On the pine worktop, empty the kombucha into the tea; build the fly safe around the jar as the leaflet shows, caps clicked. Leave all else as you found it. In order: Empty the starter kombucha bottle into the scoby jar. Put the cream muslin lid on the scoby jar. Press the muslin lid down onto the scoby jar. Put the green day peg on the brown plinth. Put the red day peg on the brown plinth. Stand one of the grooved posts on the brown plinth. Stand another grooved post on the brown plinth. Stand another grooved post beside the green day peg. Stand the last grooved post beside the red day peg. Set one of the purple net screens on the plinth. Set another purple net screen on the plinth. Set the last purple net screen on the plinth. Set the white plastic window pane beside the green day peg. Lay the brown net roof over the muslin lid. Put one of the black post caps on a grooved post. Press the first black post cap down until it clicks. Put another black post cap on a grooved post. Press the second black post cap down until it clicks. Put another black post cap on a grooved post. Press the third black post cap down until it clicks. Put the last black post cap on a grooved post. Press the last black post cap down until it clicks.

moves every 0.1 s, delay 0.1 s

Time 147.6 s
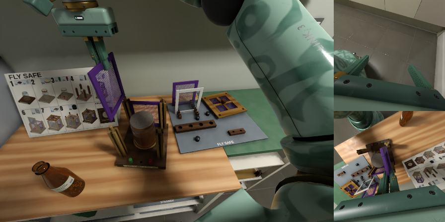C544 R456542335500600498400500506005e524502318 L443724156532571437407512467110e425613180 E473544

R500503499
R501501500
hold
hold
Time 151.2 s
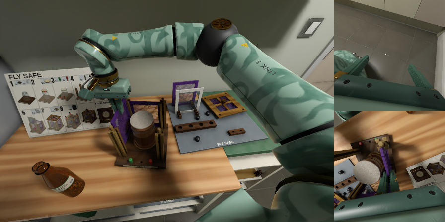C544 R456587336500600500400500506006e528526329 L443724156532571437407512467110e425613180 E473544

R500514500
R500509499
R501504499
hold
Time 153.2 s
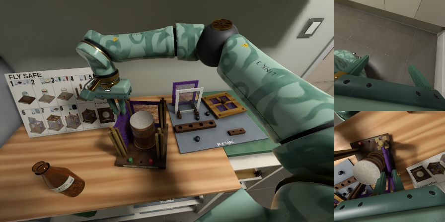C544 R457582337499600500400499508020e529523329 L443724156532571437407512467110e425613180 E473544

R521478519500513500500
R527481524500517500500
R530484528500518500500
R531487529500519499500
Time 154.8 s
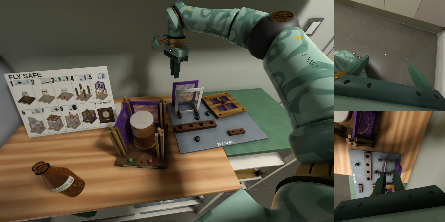C544 R512575388499600500458499591020e560523333 L443724156532571437407512467110e425613180 E473544

R529516527501517499500
R524517522501514500500
R518517517501511500500
R513515512500508500500
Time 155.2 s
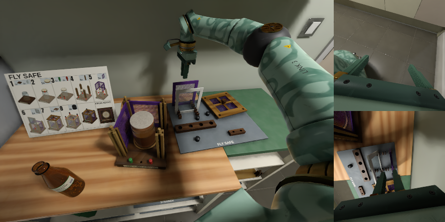C544 R523582398499600501478499598020e559529334 L443724156532571437407512467110e425613180 E473544

R507512506
R503508503501501500500
R501504501
hold
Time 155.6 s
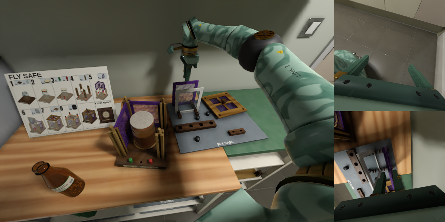C544 R525586399499600501482499598020e558531334 L443724156532571437407512467110e425613180 E473544

hold
hold
hold
R501504499499500500500
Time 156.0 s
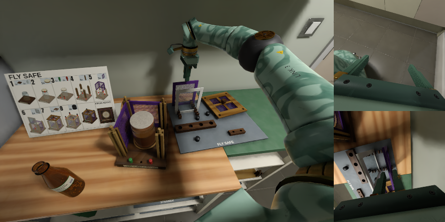C544 R525586399499600501482499598020e558531334 L443724156532571437407512467110e425613180 E473544

R500509499
R500515500
R500518500
R500516499
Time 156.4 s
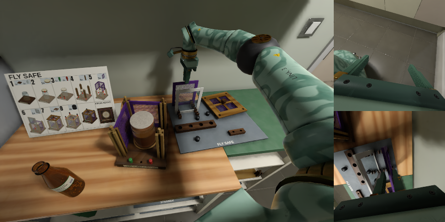C544 R525592399499600500482500598020e558534335 L443724156532571437407512467110e425613180 E473544

R500511499
hold
R500501500
hold
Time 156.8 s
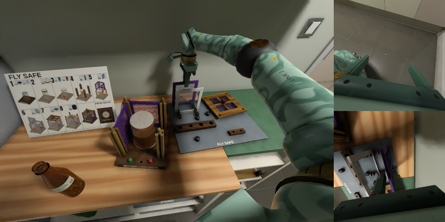C544 R525595399499600500482500598020e558536335 L443724156532571438407512467110e425613180 E473544

R500500500500500500480
hold
hold
hold
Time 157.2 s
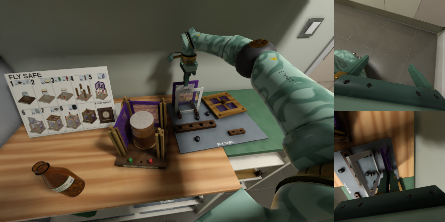C544 R525595400499600500482500598005e558536335 L443724156532571437407512467110e425613180 E473544

hold
hold
R500495499
R500488499
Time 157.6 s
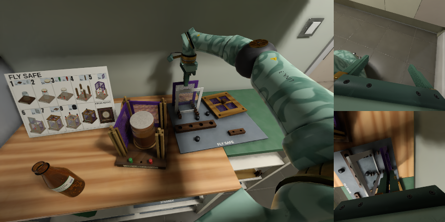C544 R525595399499600500482500598005e558536335 L443724156532571437407512467110e425613180 E473544

R500479500
R501472500
R503469500
R508467500499499500500
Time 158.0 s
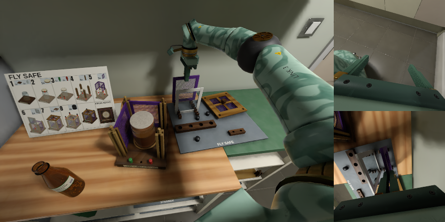C544 R525584399499600500482500598005e558530334 L443724156532571437407512467110e425613180 E473544

R518470499499496500500
R530475499500493500500
R543484499500489500500
R551491499499488500500
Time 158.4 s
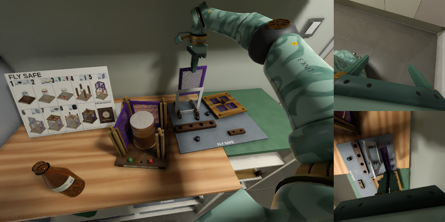C544 R537574399499600500472500596005e565524332 L443724156532571438407512467110e425613180 E473544

R554497499499487500500
R553500497500486500500
R549501493500484500500
R542498488500483500500
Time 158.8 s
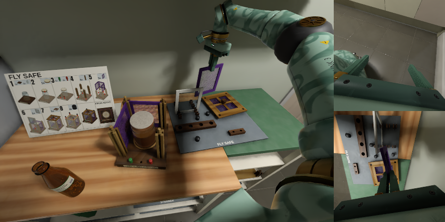C544 R559574398499600500453500588005e580524328 L443724156532571437407512467110e425613180 E473544

R529494481499482499500
R517491475499481499500
R506489470499481500500
R497486467499482500500
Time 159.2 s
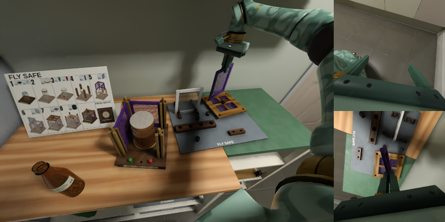C544 R568570388500600500430500572005e594522321 L443724156532571437407512467110e425613180 E473544

R488484464499482500500
R481482462499481500500
R475481459499482500500
R472480459499482500500
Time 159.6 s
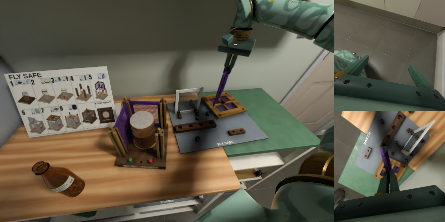C544 R561564372501600500414501551005e602520315 L443724156532571437407512467110e425613180 E473544

R469479459499483501500
R466479459499484501500
R464479460499485500500
R463479463499485500500
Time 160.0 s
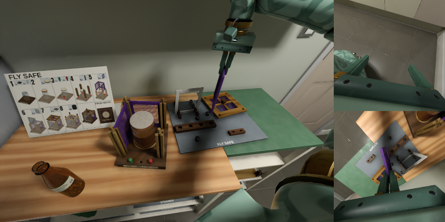C544 R547555356501600500404501528005e603517313 L443724156532571437407512467110e425613180 E473544

R461478466499487500500
R459478468499488500500
R456479471499490500500
R454480475499493501500
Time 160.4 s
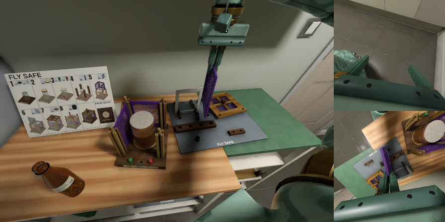C544 R531547343501600499401501511005e595509315 L443724156532571437407512467110e425613180 E473544

R451480480500496501500
R449481484500498501500
R449484488
R452488490
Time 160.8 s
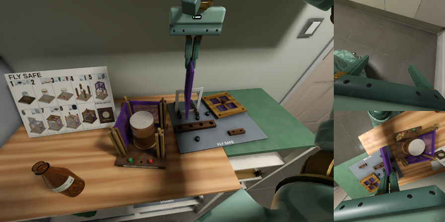C544 R511539336501600499400501506005e579502320 L443724156532571437407512467110e425613180 E473544

R457494491500500500500
R465500492
R476507495
R487511498
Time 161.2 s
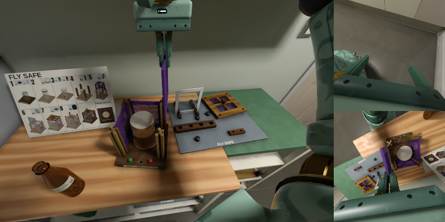C544 R496539333502600499400502506005e566499322 L443725156532571438407512467110e426613180 E473544

R495511499
R498508499
hold
hold
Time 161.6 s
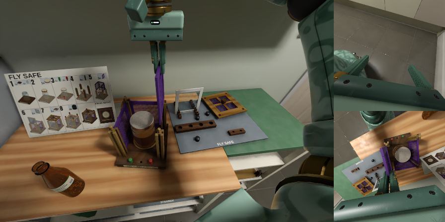C544 R495543333501600499400501506005e565501323 L443724156532571438407512467110e425613180 E473544

hold
hold
hold
hold
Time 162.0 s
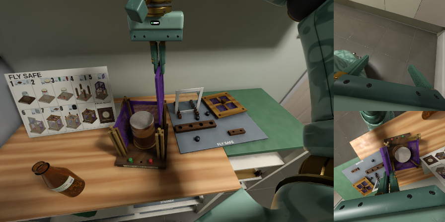C544 R495543333501600499400501506005e565501323 L443724156532571437407512467110e425613180 E473544

hold
R500505500500500501500
R500511500501499501500
R501514500501499501500
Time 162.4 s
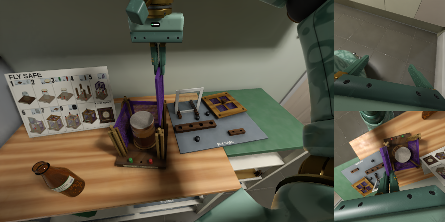C544 R495545333500600500400500506005e565503324 L443724156532571437407512467110e425613180 E473544

R500512499501500501500
R500507499
hold
hold
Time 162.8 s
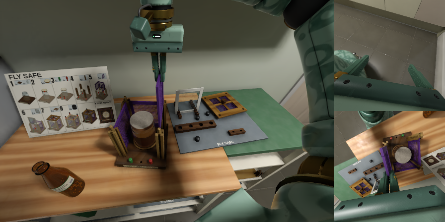C544 R495548333499600500400499506005e566505325 L443724156532571438407512467110e425613180 E473544

R500501500
R500504501
R500505500
R500505500
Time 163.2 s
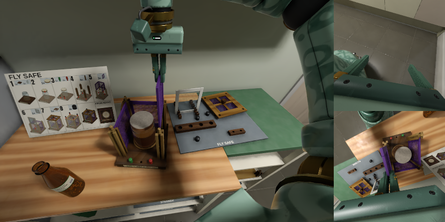C544 R495550333499600500400499506005e566505325 L443724156532571437407512467110e425613180 E473544

R500505499
R500505500
R500503500
hold
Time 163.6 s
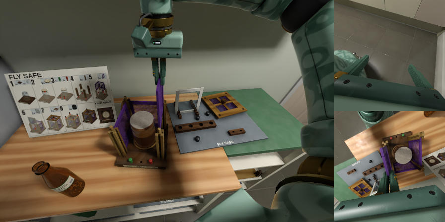C544 R495552333499600500400499506005e566507326 L443724156532571437407512467110e425613180 E473544

hold
hold
R500505500500500500508
R500512500
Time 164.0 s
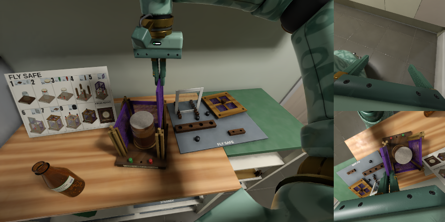C544 R494553333499600500400499506005e566507326 L443724156532571438407512467110e425613180 E473544

R500522500
R501530499
R501535499
R500536499
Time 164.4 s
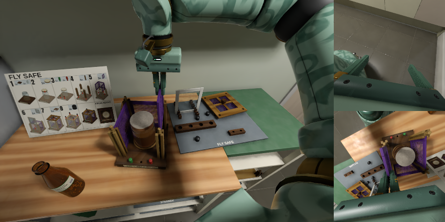C544 R495562333500600500400500506006e567511328 L443724156532571438407512467110e425613180 E473544

R500536500
R500536500
R500536499
R500535499
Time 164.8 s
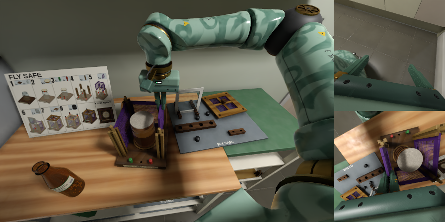C544 R494580333500600500400500506006e567521331 L443724156532571438407512467110e425613180 E473544

R501529499
R501522500500499501500
R500515500
R500510500500500500500
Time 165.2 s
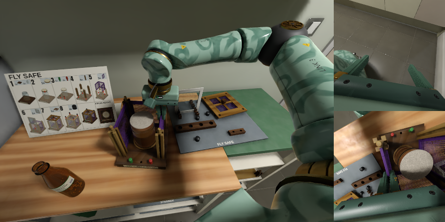C544 R494590333499600500400499505006e567527333 L443724156532571438407512467110e425613180 E473544

hold
hold
R501500499500500500508
hold
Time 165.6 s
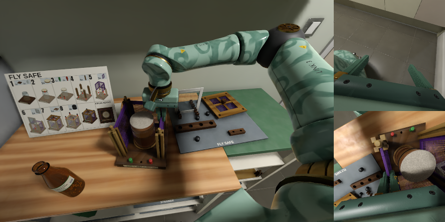C544 R494591334499600500400499505006e567527333 L443724156532571437407512467110e425613180 E473544

hold
hold
R500500500
hold
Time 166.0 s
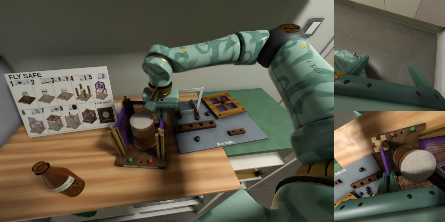C544 R494591333499600500400499505006e567527333 L443724156532571438407512467110e425613180 E473544

hold
R500500500500500500514
R500499500
hold
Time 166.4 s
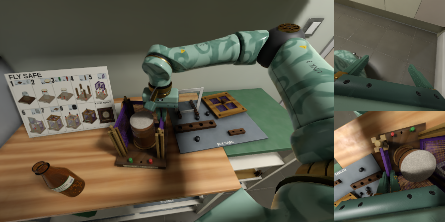C544 R494591333499600500400499505019e567527333 L443724156532571438407512467110e425613180 E473544

hold
hold
hold
R500495500
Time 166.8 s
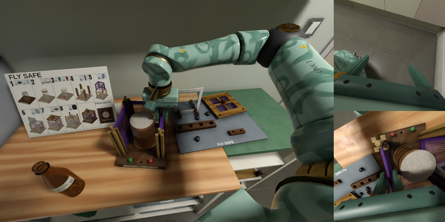C544 R494591333499600500400499505020e567527333 L443724156532571437407512467110e425613180 E473544

R500489500
R500481500
R501476501500501500500
R504475505500507500500
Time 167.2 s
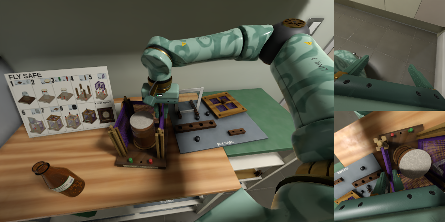C544 R495584334499600500400499506020e567524332 L443724156532571437407512467110e425613180 E473544

R507478510500513500500
R509481514500517500500
R511484515500518500500
R513486517500519500500
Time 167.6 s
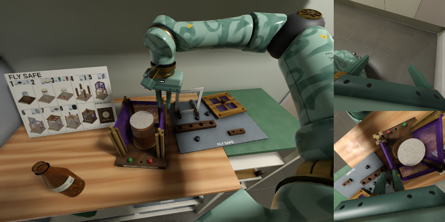C544 R498576339499600500404499528020e571520330 L443724156532571437407512467110e425613180 E473544

R515488521500520500500
R518491525500520499500
R520494529501519499500
R523497534501519500500
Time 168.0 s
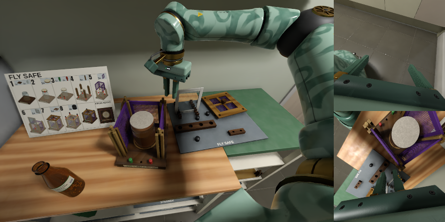C544 R505572349499600500416499554020e575520329 L443724156532571438407512467110e425613180 E473544

R526500537501519500500
R526503536500519500500
R524505534500519500500
R521507530501518499500
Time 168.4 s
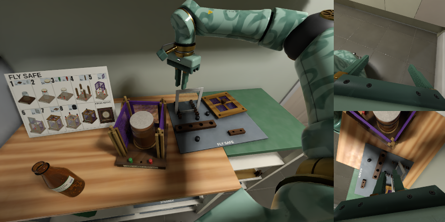C544 R516573364499600500434499575020e579522328 L443724156532571437407512467110e425613180 E473544

R519509527501518499500
R516510523501519500500
R514512521500519500500
R513514519500519500500
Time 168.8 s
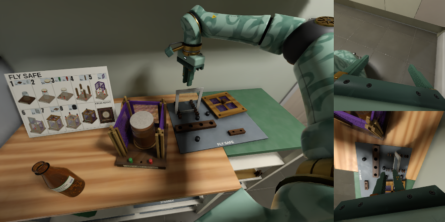C544 R523577373499600501454499589020e580524328 L443724156532571438407512467110e425613180 E473544

R512515518501518500500
R511516516501515500500
R508515512501512500500
R505512507500507499500
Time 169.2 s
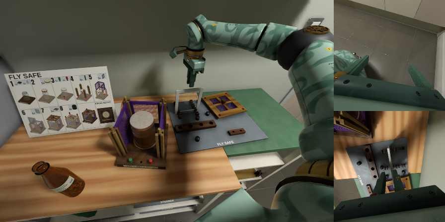C544 R528584381499600501479499598020e579529330 L443724156532571437407512467110e425613180 E473544

R502508503500503499500
R500504500500501500500
hold
hold
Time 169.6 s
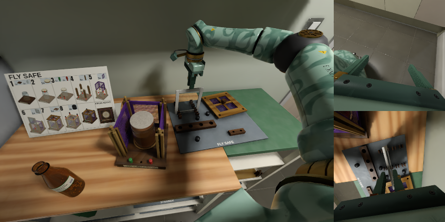C544 R528587382500600500482500598020e579530330 L443724156532571437407512467110e425613180 E473544

hold
hold
R501503500
R501508500
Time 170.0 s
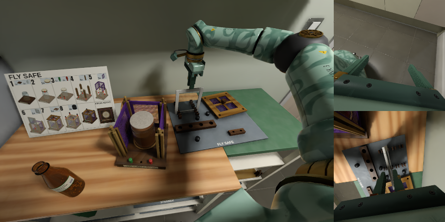C544 R528587382500600501482499598020e579530330 L443724156532571438407512467110e425613180 E473544

R500515499500500501500
R500519499
R500516500
R500510500
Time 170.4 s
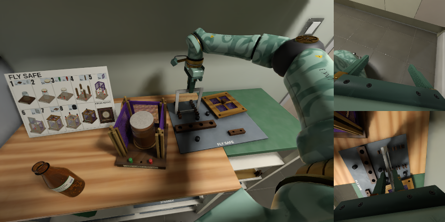C544 R528593382499600500482499598020e580533330 L443724156532571437407512467110e425613180 E473544

R499504500
R500501499
hold
hold
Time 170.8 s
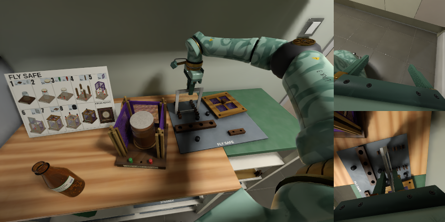C544 R528595382499600501482499598020e580534330 L443724156532571437407512467110e425613180 E473544

R500499500500500500480
hold
hold
hold
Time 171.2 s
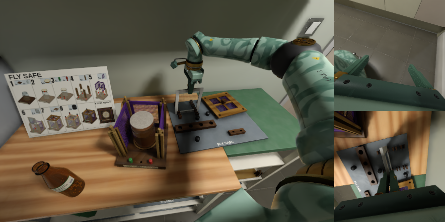C544 R528595382499600500482499598005e579534330 L443724156532571437407512467110e425613180 E473544

hold
hold
R500494499
R500488499
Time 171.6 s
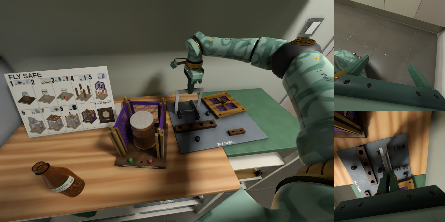C544 R528594382499600500482499598005e580534330 L443724156532571437407512467110e425613180 E473544

R500479500
R500473500
R500471496
R499473491
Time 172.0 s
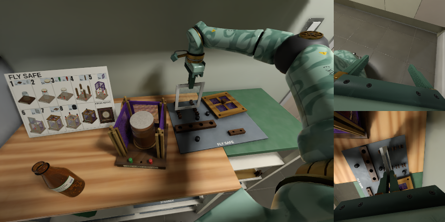C544 R528584382499600501482499598005e580529330 L443724156532571437407512467110e425613180 E473544

R497470481500502500500
R495466471
R493463462500503500500
R492462458499503500500
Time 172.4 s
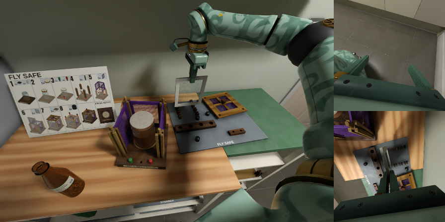C544 R526571371499600501485498599005e584523326 L443724156532571437407512467110e425613180 E473544

R491462457499503500500
R489462458499503500500
R485462459499504500500
R480464461499504500500
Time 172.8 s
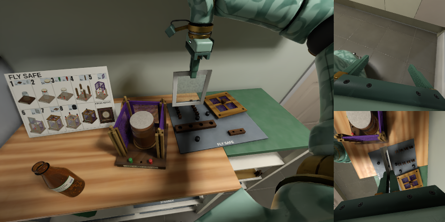C544 R522555353499600501490499599005e586516323 L443724156532571437407512467110e425613180 E473544

R473467463500503500500
R467469465500504500500
R462475467499504500500
R458479467499504500500
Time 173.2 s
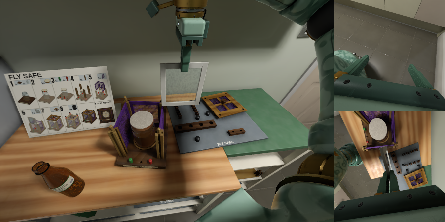C544 R508543338499600501495499600005e577508324 L443724156532571437407512467110e425613180 E473544

R456484467500504500500
R455487468500504500500
R454490469500504500500
R455493470500504501500
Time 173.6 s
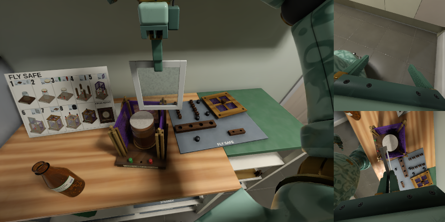C544 R490537325500600500501500600005e559502324 L443724156532571437407512467110e425613180 E473544

R460499473500504501500
R468505479500503501500
R478511486500502501500
R488514492
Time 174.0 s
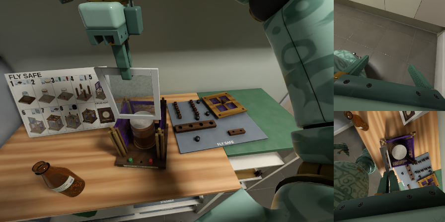C544 R476539316500600501506499600005e545502324 L443724156532571438407512467110e425613180 E473544

R496512496
R499508499
R500504500
hold
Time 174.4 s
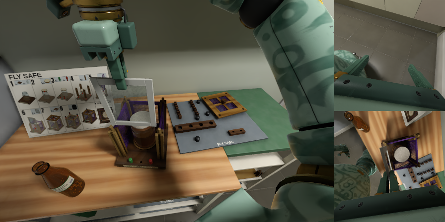C544 R474543315499600500506500600005e544505325 L443724156532571438407512467110e425613180 E473544

hold
hold
hold
hold
